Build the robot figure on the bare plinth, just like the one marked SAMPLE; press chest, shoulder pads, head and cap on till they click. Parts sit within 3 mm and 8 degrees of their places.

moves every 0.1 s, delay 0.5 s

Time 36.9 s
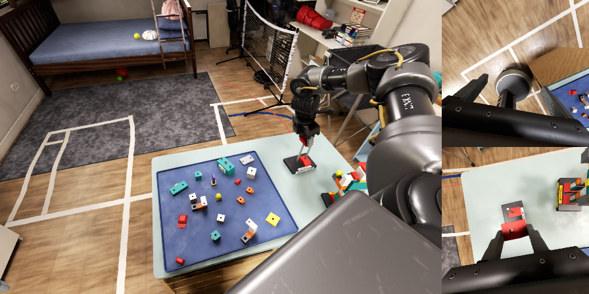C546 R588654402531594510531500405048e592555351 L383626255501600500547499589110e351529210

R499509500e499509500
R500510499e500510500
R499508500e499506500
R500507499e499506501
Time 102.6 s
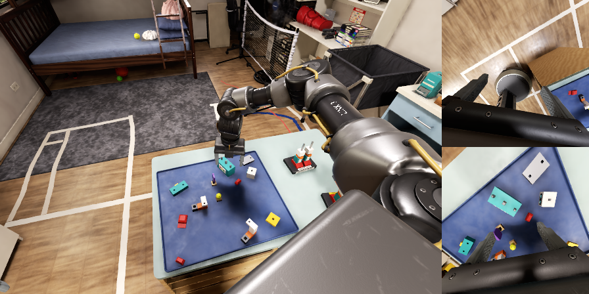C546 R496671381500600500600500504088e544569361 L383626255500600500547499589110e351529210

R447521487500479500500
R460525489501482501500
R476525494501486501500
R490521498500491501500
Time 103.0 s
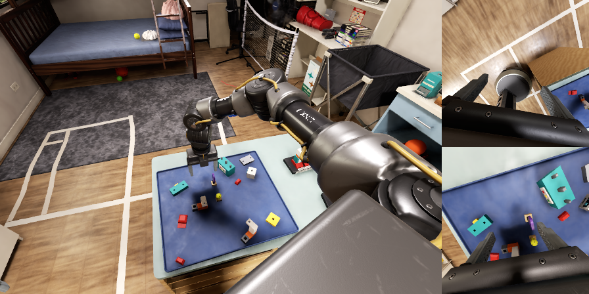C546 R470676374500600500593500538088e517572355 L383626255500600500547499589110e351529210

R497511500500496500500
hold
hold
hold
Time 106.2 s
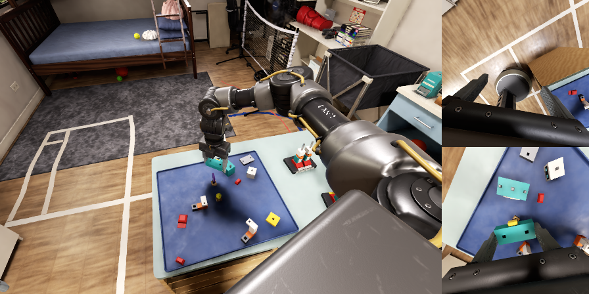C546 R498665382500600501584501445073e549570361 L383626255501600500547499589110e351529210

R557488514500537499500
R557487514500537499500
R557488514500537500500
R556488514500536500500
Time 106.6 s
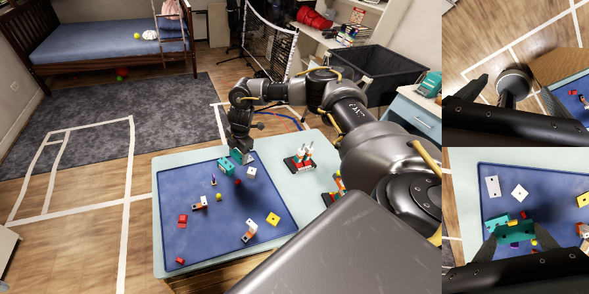C546 R521660388500600501545501411073e569569359 L383626255501600500547499589110e351529210

R556488514500536500500e527490490
R556487514500536500500e524488490
R557487515500537499500e520487489
R556488514500537499500e515488492
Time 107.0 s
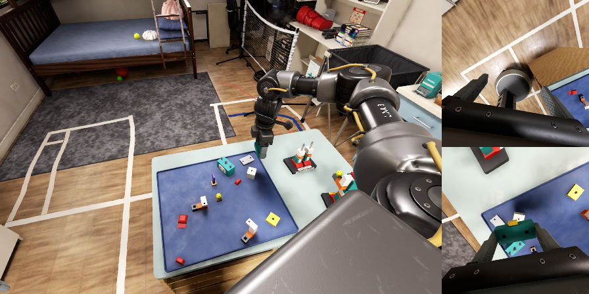C546 R544656393500600500495500400073e585566354 L383626255501600500547499589110e351530210

R556490515500537499500
R554495514500535500500
R549502512500532500500
R536512509501527499500
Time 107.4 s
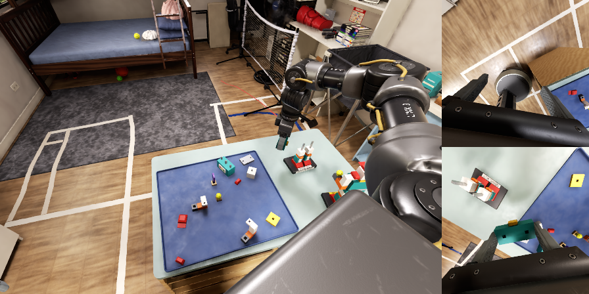C546 R567650399500600500447500416073e595561350 L383625255501600500547499589110e351529210

R521518505501520499500
R508514502500511499500
hold
hold
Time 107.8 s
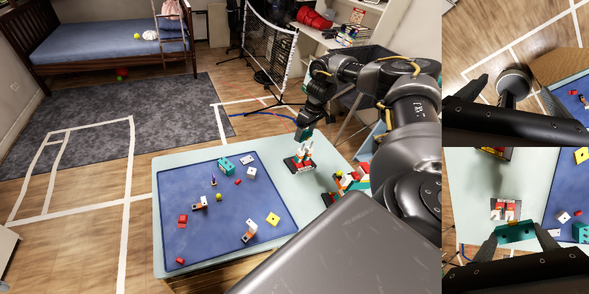C546 R588648405500600499413499452073e598561348 L383626255501600500547499588110e351529210

hold
hold
R499505500
R498509501501499501500
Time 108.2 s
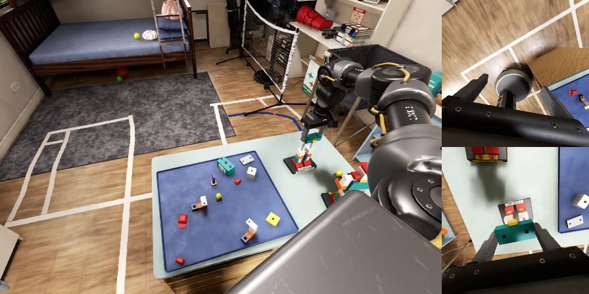C546 R594654406500600499405500469073e596564349 L383626255501600500547499589110e351529210

R499511501
R500508500
R500507500
R500507500
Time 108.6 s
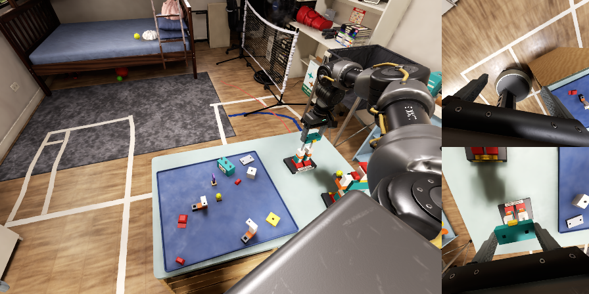C546 R594654406500600499405500469073e596564349 L383626255501600500547499589110e351529210

hold
hold
hold
R500506500
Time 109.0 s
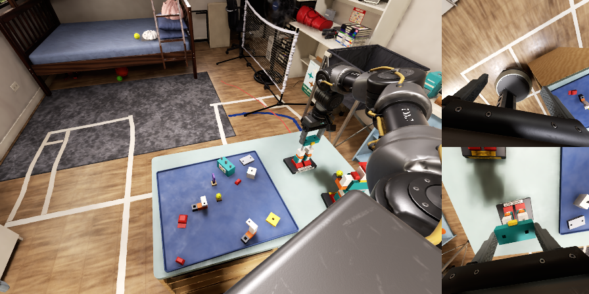C546 R594658406500600500405500468073e595566349 L383626255501600500547499588110e351529210

R500513500
R500518500
R500519500
R500516500
R500511500
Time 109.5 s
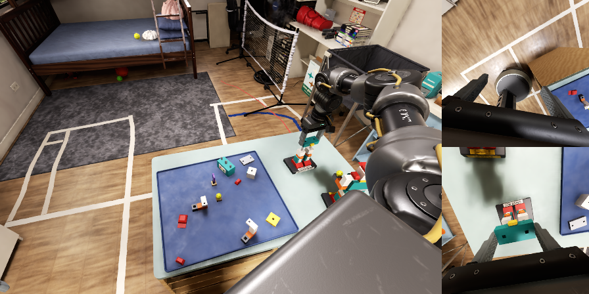C546 R594660406500600500405500468073e595567350 L383626255501600500547499589110e351529210

R500505500
hold
hold
hold
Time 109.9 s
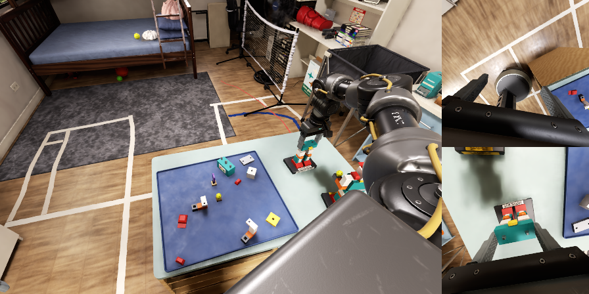C546 R594666406500600500405500468073e592572350 L383626255501600500547499588110e351529210

R500500500500500500510
R500500500500500500507
hold
hold
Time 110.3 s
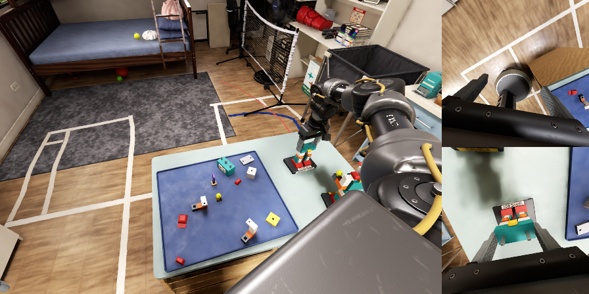C546 R593669406500600500405500468073e591573350 L383626255501600500547499589110e351529210

R500494499
R500483499
R500467500501499500500
R498453501503498501500
R488452501504497501500
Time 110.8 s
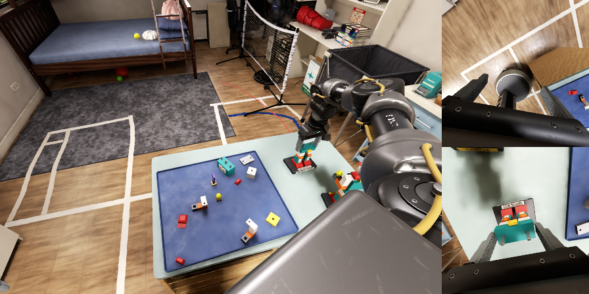C546 R593669406500600500405500468080e591573351 L383626255501600500547499589110e351529210

R470465502504496502500
R454490504504496502496e498494501
R447515505504496502500e489503505
R446532504504496502500
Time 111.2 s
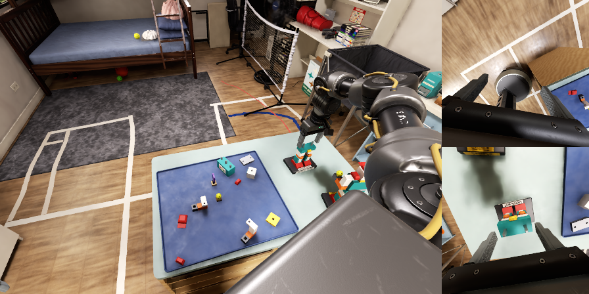C546 R593657406499600502406500467080e598566348 L383626255501600500547499589110e351529210

R447538504505496502500
R448538503505496503500
R447538503505496503500
R447538503505496503500
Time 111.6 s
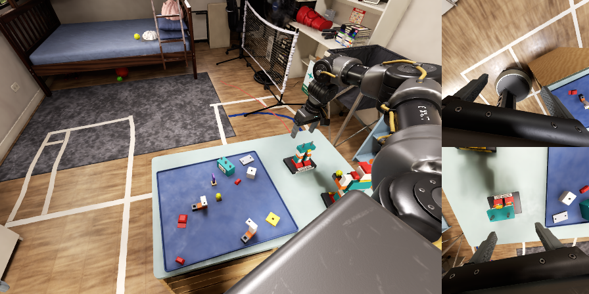C546 R578651408497600508407500462076e599562348 L383626255501600500547499589110e351529210

R447538504505496503500
R450537503505496502500
R456534503504497502500
R465530502504497502500
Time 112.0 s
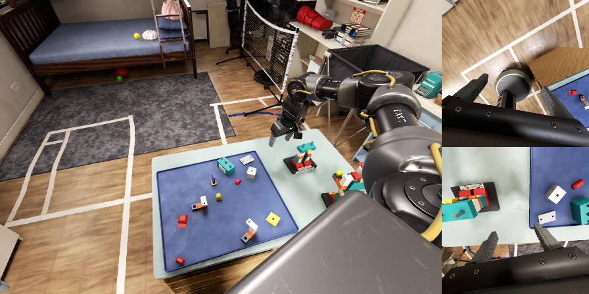C546 R557666409493599514410500457076e589570352 L383626255500600500547499588110e351529210

R476525502503498502500e478516501
R487517501502499501500
R494508500
hold
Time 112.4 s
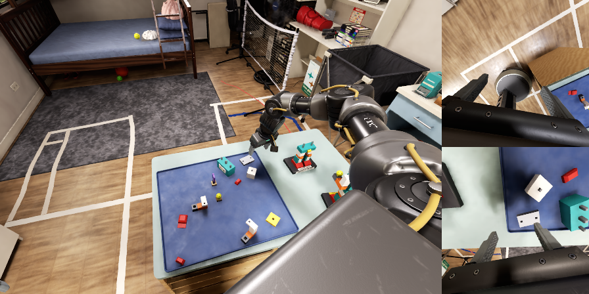C546 R537681410489597520412500452076e576581355 L383626255501600500547499589110e351529210

hold
R501500500
hold
R500506500
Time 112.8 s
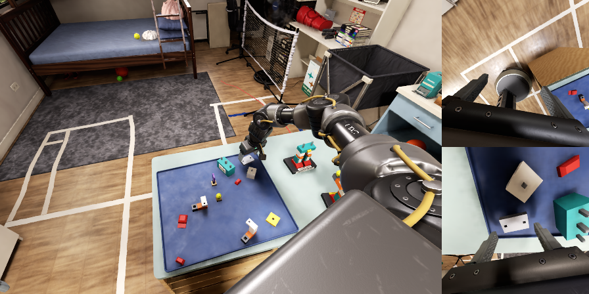C546 R530688411488597522413500451076e569586355 L383626255501600500547499589110e351529210

R500511500
R501513500
R501512501501500500500
R500509500
R500506499500500500460
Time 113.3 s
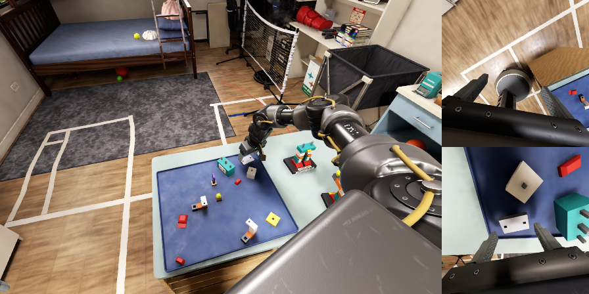C546 R530689411487597522413500451076e569586355 L383626255501600500547499589110e351529210

R500502500500500500460
R500501500500500500460
R500500500500500500460
R500500500500500500460
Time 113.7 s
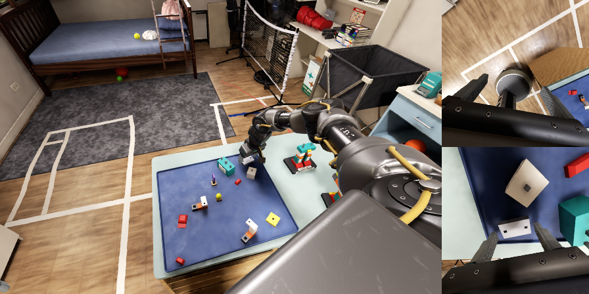C546 R530694411487597522413500451076e566590354 L383626255501600500547499588110e351529210

R500500500500500500490
R500498500500500500490
R501488500500500500490
R505475500
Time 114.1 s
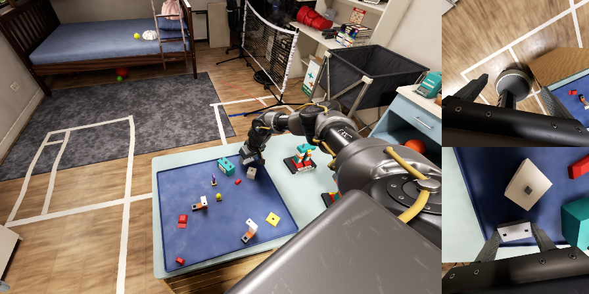C546 R530695411487597522413500451061e566590354 L383626255501600500547499589110e351529210

R519464499500502500500
R536459497500504500500
R548457496500504500500e550467492
R553457496500504501500
R554459496499504500500
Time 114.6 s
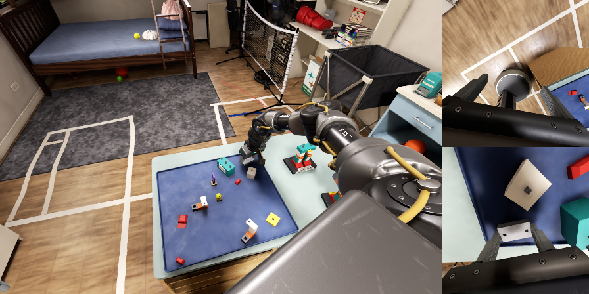C546 R530692411487597523413500451061e569587354 L383626255501600500547499589110e351529210

R554459496499505500500
R555458496499505500500
R555458496500505500500
R555459496500504500500
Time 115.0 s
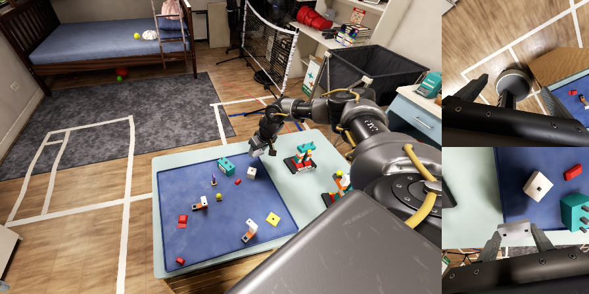C546 R547673410488596524411500455061e588575352 L383626255501600500547499588110e351529210

R554463496500504500500
R552479496499504500500
R546497496499504500500
R530514498500503499500
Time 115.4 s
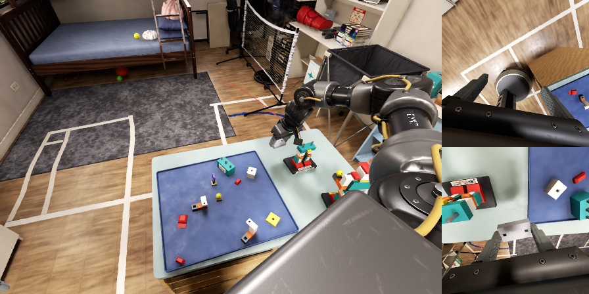C546 R567659408490597524408500461061e605565343 L383626255501600500547499589110e351529210

R514522499
R503517500500501500500
R500507500500501500500
hold
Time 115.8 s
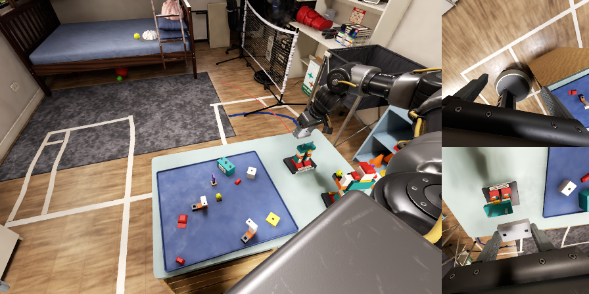C546 R588647407491597524406499466061e615561335 L383626255501600500547499589110e351529210

hold
hold
R500504500
R500509500
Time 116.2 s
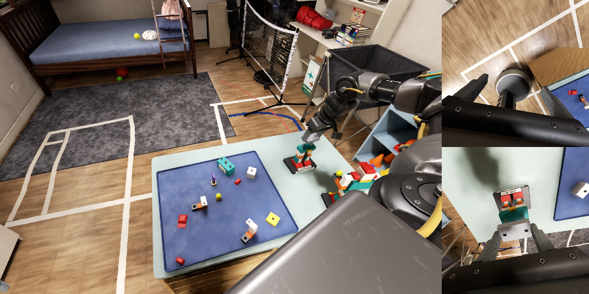C546 R594654406492597524405500468061e615562335 L383626255501600500547499589110e351529209

R500511499
R500509500
R500507500
R500506500
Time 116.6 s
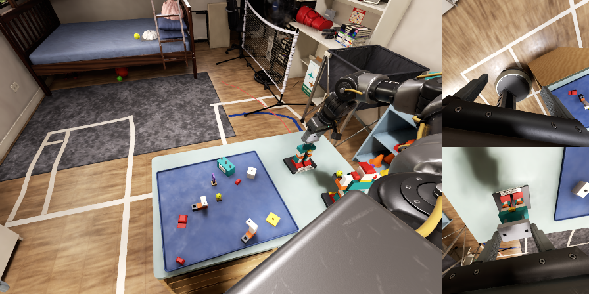C546 R593654407492597525405500469061e615563335 L383626255501600500547499589110e351529210

hold
R500502500
hold
hold
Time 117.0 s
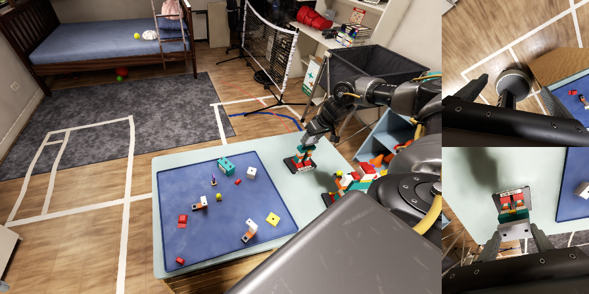C546 R594658406492597524405500469061e614564336 L383626255501600500547499588110e351529210

hold
R500506500
R500512500
R500513500
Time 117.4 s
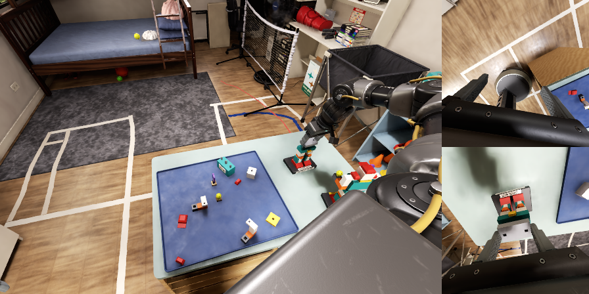C546 R594659406492597525405500469061e614564336 L383626255501600500547499588110e351529210

R501509500
R501505500
hold
hold
R500500500
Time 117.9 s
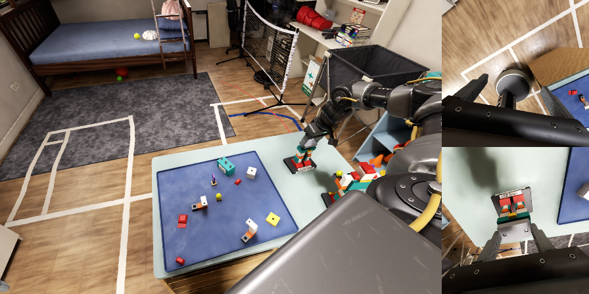C546 R593662406492597524405500469061e613566337 L383626255501600500547499588110e351529210

hold
R500500500500500500510
R500500500500500500507
hold
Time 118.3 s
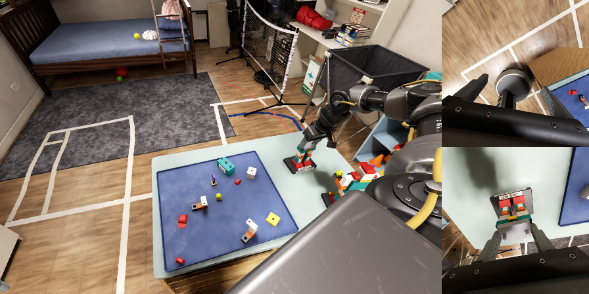C546 R594664406492597524405500469061e613566337 L383626255501600500547499589110e351529210

hold
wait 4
R500494500500498500500
R499483499500496500500
R492471499499490500500
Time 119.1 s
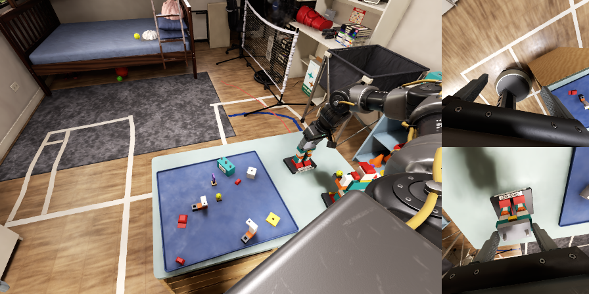C546 R594664406492597524405500469068e612566337 L383626255501600500547499589110e351529210

R481464497497480499500
R465470496496472498500e490489509
R450487495496468497500
R442504494496467497526
R440514493496467497500
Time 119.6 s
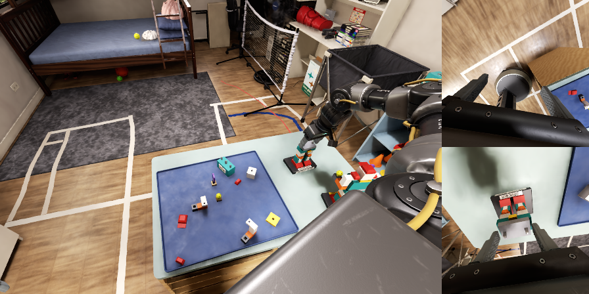C546 R593660406491597524406500465068e614564336 L383626255501600500547499589110e351529210

R441517493497467496500
R442518494498466496500
R442517494498467496500
R442517494499467496500e451505523
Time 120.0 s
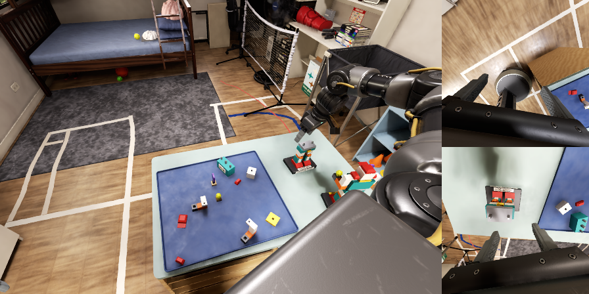C546 R575651404486598514431500428068e607562342 L383626255501600500547499589110e351529210

R442517494499467496500
R442517495500467496500
R443518494500467496500
R443518495501467496500
